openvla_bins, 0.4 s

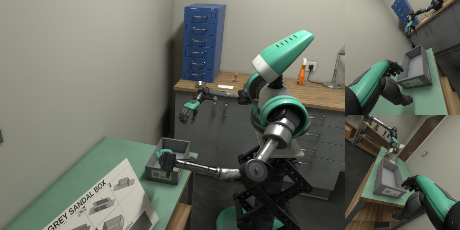R 96 41 1715, -26 96 13, -54 -3 -84, 75, tips 15 1 125, 21 92 126, 4 92 125, -13 92 121, -27 94 108. L -24 234 1312, -7 68 73, 10 73 -68, 75, tips 15 -2 124, 21 -92 125, 4 -92 125, -13 -93 122, -27 -92 108. Base. Camera 926, 2 -90 -43

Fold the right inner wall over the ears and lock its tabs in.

done
